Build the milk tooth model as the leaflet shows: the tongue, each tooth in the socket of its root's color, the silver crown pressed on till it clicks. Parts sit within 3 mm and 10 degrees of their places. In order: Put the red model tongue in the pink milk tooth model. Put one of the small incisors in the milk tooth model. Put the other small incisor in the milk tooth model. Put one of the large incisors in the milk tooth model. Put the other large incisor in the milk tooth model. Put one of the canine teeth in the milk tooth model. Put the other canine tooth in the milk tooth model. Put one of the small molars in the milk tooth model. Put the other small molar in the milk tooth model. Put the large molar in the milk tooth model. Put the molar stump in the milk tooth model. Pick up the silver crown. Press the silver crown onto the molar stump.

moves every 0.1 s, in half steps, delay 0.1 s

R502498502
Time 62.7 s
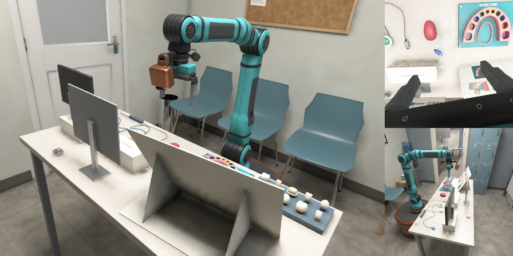C525 R492581467500600500587500451110

R501504506496500501500
R500512512491502505491
R500530526482506512500
R500546540471508518485
R499562552464510523500
R497570560458510526494
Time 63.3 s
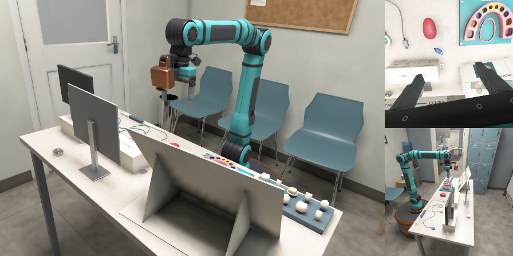C525 R492585470495600493586500449094

R497574562458512528500
R499576563457512530493
R499574563457512530500
R499576563457512530493
R499580563459512533500
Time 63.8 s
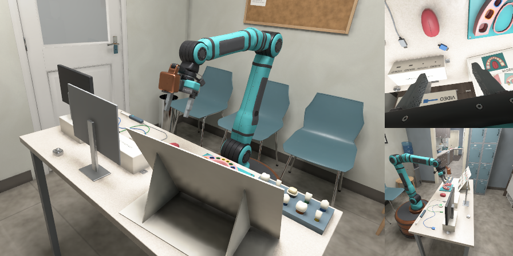C525 R491600482476591466582500442081

R499588563459512533497
R500600557464512529500
R499614548470510524500
R499610534479508517500
R499592522
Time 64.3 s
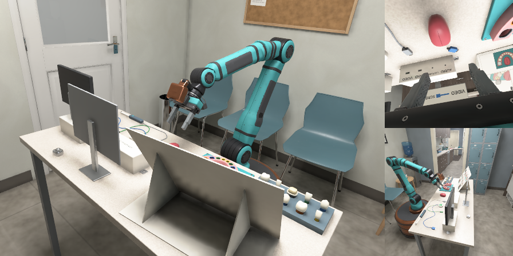C525 R491619493456572446577499436071

R498558512495502505500
R499530506
hold
hold
hold
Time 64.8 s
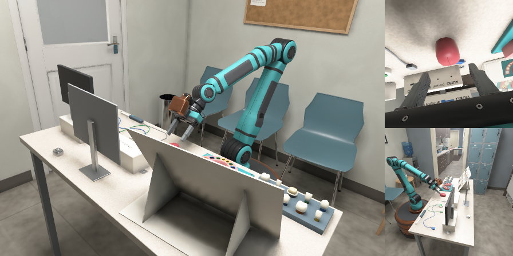C525 R491631495452567444576500435071

hold
hold
hold
R502496502
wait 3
R498500500
R493504491
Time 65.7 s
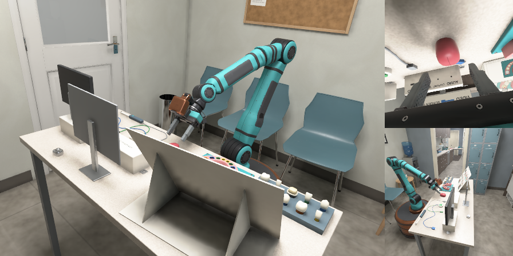C525 R491631496452567444576500435071

R486512482
R478520471
R473528464
R475534466
R481540475
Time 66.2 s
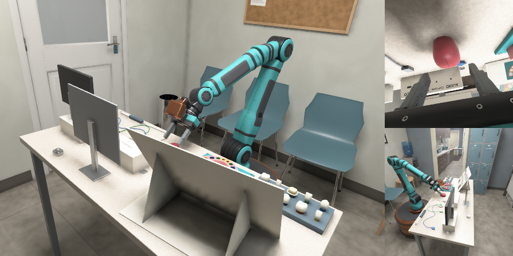C525 R487635491452567444576500435071

R490540486
R497536495
R500522500
hold
hold
